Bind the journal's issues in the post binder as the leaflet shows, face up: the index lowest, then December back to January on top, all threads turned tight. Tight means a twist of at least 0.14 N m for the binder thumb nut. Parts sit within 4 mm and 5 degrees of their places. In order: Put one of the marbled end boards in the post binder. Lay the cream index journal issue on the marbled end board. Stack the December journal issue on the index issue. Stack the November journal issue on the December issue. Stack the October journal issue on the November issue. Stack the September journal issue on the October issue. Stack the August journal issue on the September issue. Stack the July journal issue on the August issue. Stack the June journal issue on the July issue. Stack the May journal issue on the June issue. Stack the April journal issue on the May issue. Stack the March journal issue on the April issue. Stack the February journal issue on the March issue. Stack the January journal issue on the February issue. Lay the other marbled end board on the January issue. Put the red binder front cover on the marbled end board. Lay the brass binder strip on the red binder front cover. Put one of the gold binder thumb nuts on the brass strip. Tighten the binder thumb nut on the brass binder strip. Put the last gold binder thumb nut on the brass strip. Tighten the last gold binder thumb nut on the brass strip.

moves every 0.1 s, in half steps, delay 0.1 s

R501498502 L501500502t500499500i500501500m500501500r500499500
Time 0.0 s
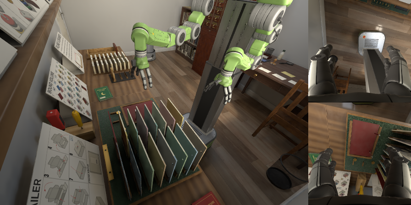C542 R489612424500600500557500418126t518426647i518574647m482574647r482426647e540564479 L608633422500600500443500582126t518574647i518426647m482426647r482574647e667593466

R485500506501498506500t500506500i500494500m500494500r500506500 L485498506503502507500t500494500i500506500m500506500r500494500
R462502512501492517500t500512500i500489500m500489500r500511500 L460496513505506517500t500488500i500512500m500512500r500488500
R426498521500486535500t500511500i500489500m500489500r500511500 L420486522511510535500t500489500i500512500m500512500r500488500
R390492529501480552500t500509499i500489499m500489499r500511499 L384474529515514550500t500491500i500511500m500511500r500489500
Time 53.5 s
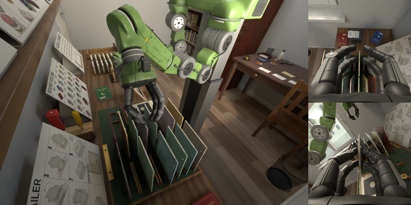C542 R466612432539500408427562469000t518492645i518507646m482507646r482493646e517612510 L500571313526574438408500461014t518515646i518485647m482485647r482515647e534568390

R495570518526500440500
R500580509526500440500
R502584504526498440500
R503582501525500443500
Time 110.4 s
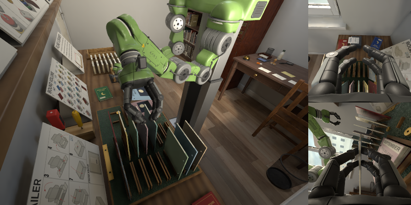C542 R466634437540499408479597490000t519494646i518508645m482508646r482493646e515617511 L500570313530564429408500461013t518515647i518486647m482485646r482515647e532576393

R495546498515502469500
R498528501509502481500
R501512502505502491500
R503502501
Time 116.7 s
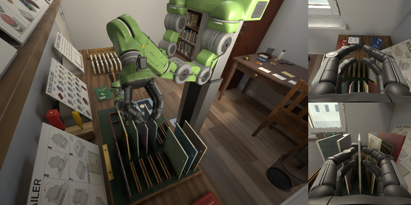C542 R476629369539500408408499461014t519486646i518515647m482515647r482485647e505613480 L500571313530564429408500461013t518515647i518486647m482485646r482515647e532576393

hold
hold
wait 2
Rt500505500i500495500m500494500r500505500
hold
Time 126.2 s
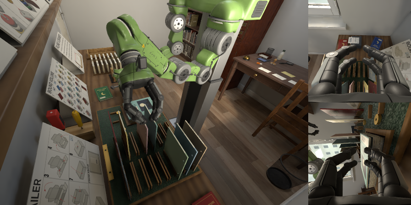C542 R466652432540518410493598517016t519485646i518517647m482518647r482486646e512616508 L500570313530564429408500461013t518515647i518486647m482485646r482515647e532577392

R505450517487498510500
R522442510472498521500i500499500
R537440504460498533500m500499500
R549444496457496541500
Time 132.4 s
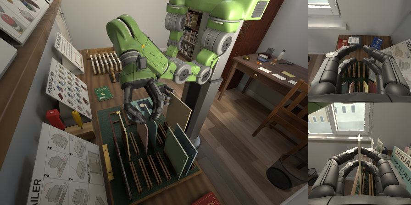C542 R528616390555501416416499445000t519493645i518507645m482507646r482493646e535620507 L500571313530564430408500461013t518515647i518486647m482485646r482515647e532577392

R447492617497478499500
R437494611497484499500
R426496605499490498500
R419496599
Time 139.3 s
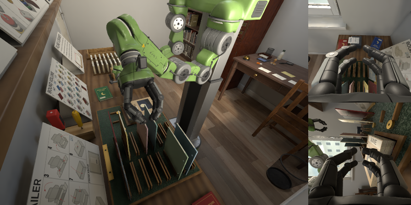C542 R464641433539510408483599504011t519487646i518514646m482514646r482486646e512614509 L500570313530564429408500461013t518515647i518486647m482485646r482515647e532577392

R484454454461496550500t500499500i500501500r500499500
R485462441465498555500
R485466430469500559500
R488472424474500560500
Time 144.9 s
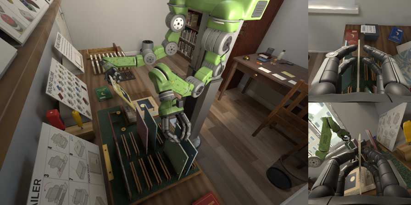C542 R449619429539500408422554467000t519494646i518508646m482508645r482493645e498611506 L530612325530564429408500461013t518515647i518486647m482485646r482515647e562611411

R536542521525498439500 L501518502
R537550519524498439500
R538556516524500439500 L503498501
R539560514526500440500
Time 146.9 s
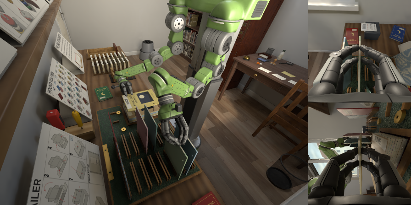C542 R469644427540501408499600500000t519494646i518508646m482508645r482493645e512615507 L530616325530564429408500461000t518506647i518492647m482490647r482509647e564613412

R502514499502500499500 Lt500496498i500506497m500505498r500494497
R501514502505500502500
R503514501512500503500 Lt500496498m500505498
R504512498518500507500 Lr500495498
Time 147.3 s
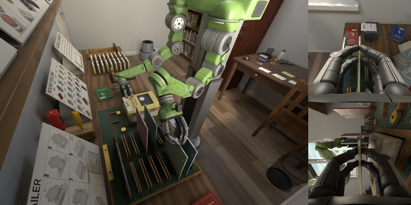C542 R469647427540504408498600503000t519494646i518508646m482508645r482493645e512616507 L530616325530564429408500461000t518506647i518493647m482491647r482508647e564613412

R504510498517500508500
R502508499514500507500
hold
Lt500497499i500504498
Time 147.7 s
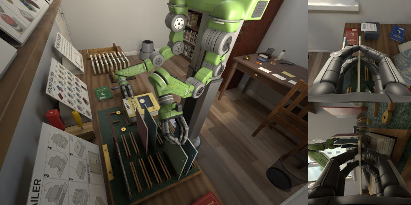C542 R469650426539516410493599515000t519494646i518508646m482508645r482493646e513615507 L530616325530564429408500461000t518506647i518493647m482491647r482508647e564613412

hold
hold
R503498503500500500500t500513493i500481490m500482491r500517491 L501478502t500497498
Rt500501500i500499500m500499500r500501500 L502456504
R501496502t500499500i500501500m500501500r500499500 L503440503t500498498
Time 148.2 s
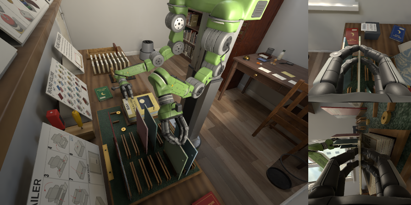C542 R469650426539517410493599515000t519493646i518508646m482508645r482493646e514615507 L530614325530564430408500461000t518506647i518493647m482491647r482508647e563612411

R501494502t500499500i500501500m500501500r500499500 L503434503
R502494504t500498499i500501499m500501499r500499499 L503420503
R501494506t500498499i500502499m500502499r500498499 L503414503
R495496518t500491500i500508500m500509500r500491500 L505424502
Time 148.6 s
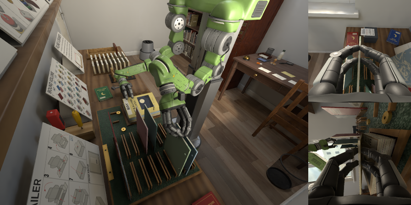C542 R469649426539517410493599515004t519491646i518511646m482511646r482491646e514615507 L530601325530564429408500461000t518506646i518493646m482491647r482508647e560605409

R491498528i500509500m500510500 L505444502
R489498533m500507501 L503470503
R489494533i500504500 L502488504
R491476528497500503500m500499500
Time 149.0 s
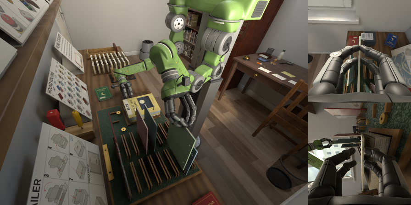C542 R467649431539517410493599515021t519483646i518519646m482519646r482483646e513614508 L531589325530564430408500461000t518506646i518493646m482491647r482508647e557599406

R497456519492500508500i500499500m500498500
R508442508478498519500i500498500
R516434497463496530500 Li500503498
R529428481459496540500
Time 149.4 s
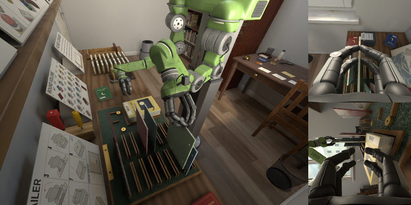C542 R466641435538513409486599508022t519482646i518520646m482519646r482482646e515613510 L531589325530564429408500461000t518506646i518493646m482491647r482508647e557599406

R541422464460496548500
R551416447465496555500
R557414436470498557500
R561414430473500558500
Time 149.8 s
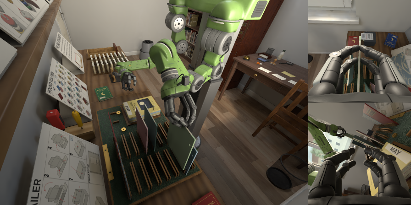C542 R474625428539501408454587482020t519482646i518518646m482518646r482482646e522614510 L531589325530564429408500461000t518506646i518493646m482491647r482508647e557599407

R562416427473500558500e528490494 Le499502498
R564420422473500558500
R563426415476500554500
R564444408480500548500
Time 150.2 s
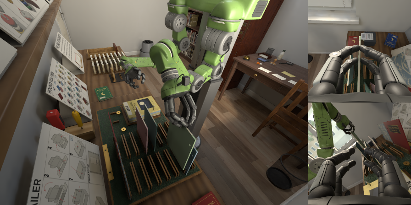C542 R486607412539500408424556468020t519482646i518518646m482518646r482482646e528612508 L531589325530564429408500461000t518506646i518493646m482491647r482508647e557599406

R565462399481500541500
R564484391484500533500
R564500387490502526500
R562508387492502521500
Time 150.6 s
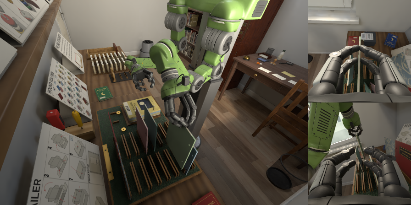C542 R499599391540500408411525462020t519482646i518518646m482518646r482482646e528612502 L531589325530564429408500461000t518506646i518493646m482491647r482508647e557599406

R562510387491502519500
R559510391491500519500
R555510397493502518500
R545508414495502513500
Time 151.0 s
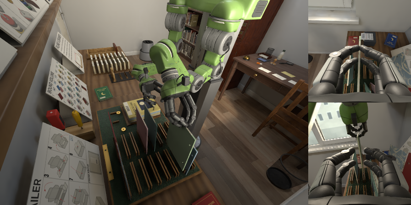C542 R512600367540500408409509460020t519482646i518518646m482518646r482482646e526612490 L531589325530564429408500461000t518506646i518493646m482491647r482508647e557599406

R536506432497502508500
R528502444500502504500
R526502449
R522502455
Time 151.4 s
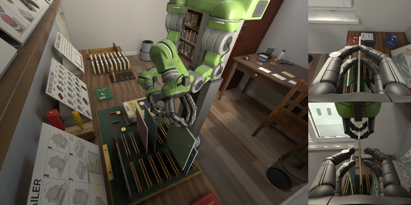C542 R520601351539500408408501461020t519482646i518518646m482518646r482482646e526610479 L531589325530564430408500461000t518506646i518493646m482491647r482508647e557599406

R515500465
R509498481
hold
hold
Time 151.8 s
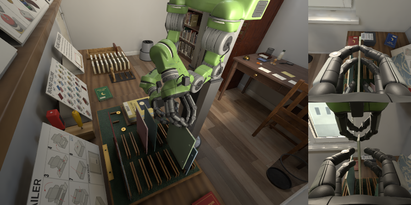C542 R523602343539500408408501461020t519482646i518518646m482518646r482482646e526607473 L531589325530564430408500461000t518506646i518493646m482491647r482508647e557599406

hold
hold
hold
hold
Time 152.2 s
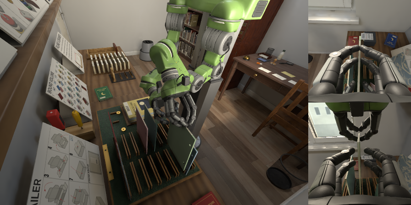C542 R523602343539500408408501461020t519482646i518518646m482518646r482482646e526607473 L531589325530564429408500461000t518506646i518493646m482491647r482508647e557599406

R502500504
hold
hold
hold
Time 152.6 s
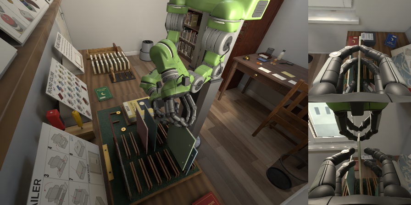C542 R523602343539501408408501461020t519482646i518518646m482518646r482482646e526607473 L531589325530564430408500461000t518506646i518493646m482491647r482508647e557599406

hold
hold
hold
hold
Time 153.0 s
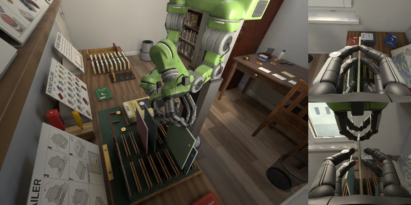C542 R523602343539500408408501461020t519482646i518518646m482518646r482482646e526608473 L531589325530564430408500461000t518506646i518493646m482491647r482508647e557599406

hold
hold
hold
hold
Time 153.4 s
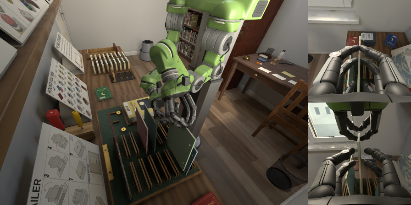C542 R523602343539500408408501461020t519482646i518518646m482518646r482482646e526607473 L531589325530564430408500461000t518506646i518493646m482491647r482508647e557599406

hold
hold
hold
hold
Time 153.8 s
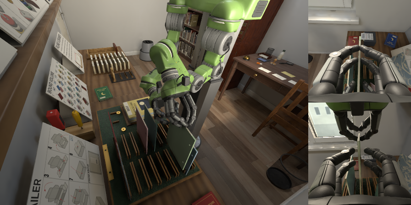C542 R523602343539500408408501461020t519482646i518518646m482518646r482482646e526607473 L531589325530564430408500461000t518506646i518493646m482491647r482508647e557599406

hold
Rt500505500i500496500m500496500r500504500
hold
Ri500496500r500504500
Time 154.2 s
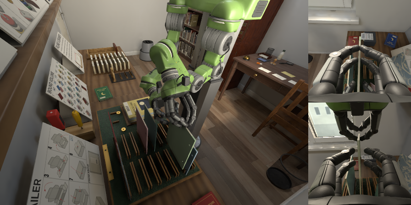C542 R523602343539500408408501461019t519483646i518518646m482518646r482482646e526607473 L531589325530564430408500461000t518506646i518493646m482491647r482508647e557599406

Rt500505500i500496500m500496500r500504500
Rt500505500i500496500m500496500r500504500
Ri500496500m500496500r500504500
Rt500505500i500496500m500496500r500504500
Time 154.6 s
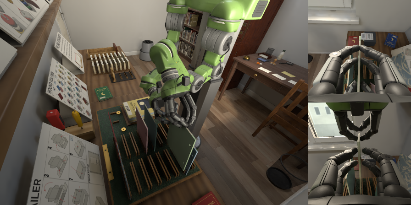C542 R523602343539500408408501461007t519490646i518513646m482513646r482487646e526607473 L531589325530564430408500461000t518506646i518493646m482491647r482508647e557599406

Rt500505500i500496500m500496500r500504500
Rt500499500i500495500m500496500r500504500
Rt500499500i500500499m500501500r500505500
Rt500510496i500488495m500488495r500511495
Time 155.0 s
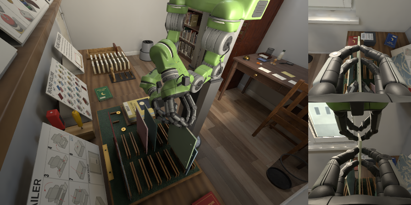C542 R523602343539500408408501461002t519492647i518511647m482510647r482491647e526608473 L531589325530564430408500461000t518506646i518493646m482491647r482508647e557599406

Rt500521489i500477487m500475486r500523486
Rt500528483i500466478m500464476r500532477
Rt500525485i500465478m500465477
Rr500531480
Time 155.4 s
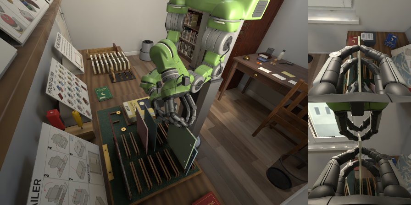C542 R523602343539500408408501461000t519495646i518509646m482509646r482494645e526607473 L531589325530564430408500461000t518506646i518493646m482491647r482508647e557599406

Rm500466478
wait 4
Lt500499499i500502499m500504498r500496498
Lt500503500i500498500m500500499r500500499
Lt500508501i500493501m500496500r500504500
Lt500509501i500491501m500494500r500506500
Lr500506500
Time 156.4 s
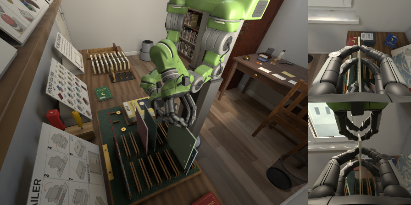C542 R523602343539501408408501461000t519495646i518509646m482508646r482494645e526608473 L531589325530564429408500461002t518509646i518491646m482490646r482510646e557599406

Lr500504500
Li500499500
hold
Lt500499500i500501500
hold
R499496512 L502492504
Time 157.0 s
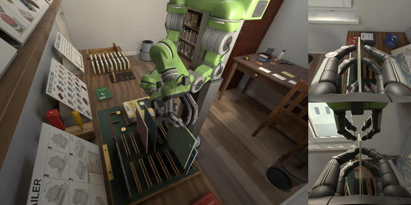C542 R523602343539501408408501461000t519495646i518509646m482508646r482494645e526607473 L531589325530564430408500461015t518516647i518485647m482485646r482515647e557599406

R490496531 L502478504
R477498558500498500500 L502474504e485494487
R465498583498496501500 L500484504e489500490
R457498602498492501500
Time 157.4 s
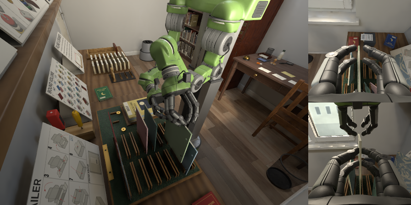C542 R520602351539501408408501461000t519495646i518509646m482508646r482494645e526609478 L531586325530564430408500461014t518515647i518485647m482485646r482515647e556597405

R453496612497488499500 L502496504
R451498618499488498500
R451498618500486500500
R450498616500486500500 L493496499501500502500
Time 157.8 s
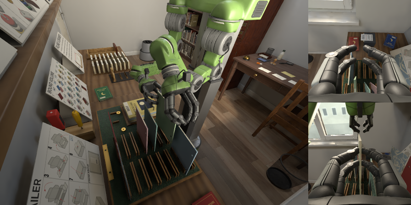C542 R510602374545501411411501455000t519495646i518509646m482508646r482494645e525613491 L531585325530564430408500461014t518515647i518485647m482485646r482515647e555598405

R448498615497486499500 L474490492
R443498615497490499500 L450484481503500501500
R441498614498492501500 L426476471505500502500
R437498611 L408472464506500504500
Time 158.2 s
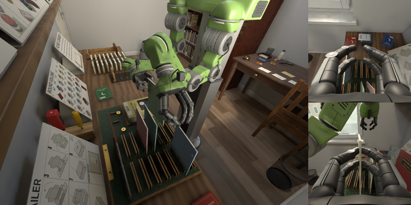C542 R499602398552501414414501448000t519495646i518509646m482508646r482494645e524615500 L523583322530566431408500460014t518515647i518485647m482485646r482515647e551594402

R435500610 L396468458506502504500
R436504603503498492500 L393466455506502504500
R442512591513502475500 L394464457507502506500
R449518577522504460500 L397466460507502506500
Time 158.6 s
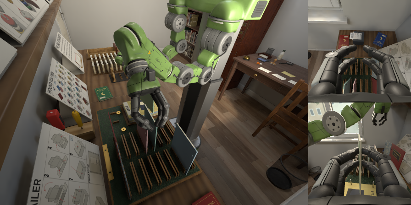C542 R486603419552500415415505448000t519495646i518509646m482508646r482494645e522615506 L502577313530570435409501460014t518515647i518485647m482485646r482515647e536581392

R456524563527504451500 L405468463507502506500
R462528554529506446500 L421474469
R466530548530506445500 L445480478502504505500
R468536541529506446500 L468488488
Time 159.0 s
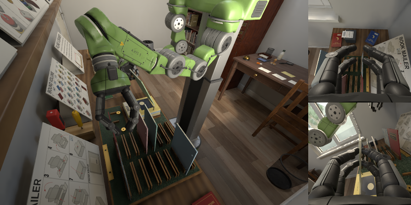C542 R476608432548499412422544457000t519495646i518509646m482508646r482494645e520614509 L483572305528574439409501460014t518515647i518485647m482485646r482515647e522564384

R471544533529506446500 L488492497
R476554524528506444500 L498498501
R480562513528506444500i500466478m500466477r500530481
R483572505528506444500
